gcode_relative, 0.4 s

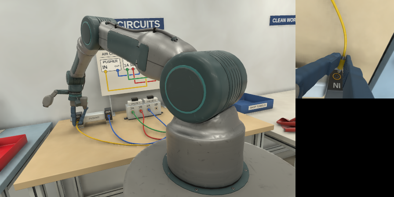R 584 496 914, -3 15 -99, -21 97 16, 12. Base. Camera -272 119 1230, 97 -3 -24, -5 -100 -8

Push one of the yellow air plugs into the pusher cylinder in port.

G91 G1 X10.1 Y2.3 Z-1.0 A0.0 B0.0 C0.0 S0.0
